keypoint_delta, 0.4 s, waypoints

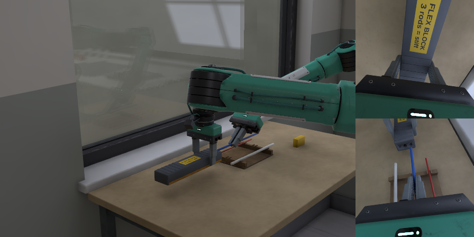R 183 561 1589, -55 61 -57, -72 0 69, 6. L 72 564 1450, 0 100 0, -73 0 69, 58. Base. Camera 626, -1 28 96, 100 3 0

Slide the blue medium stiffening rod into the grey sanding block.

R498500498495500504503500497 L501499501506500491491500505 B500500500
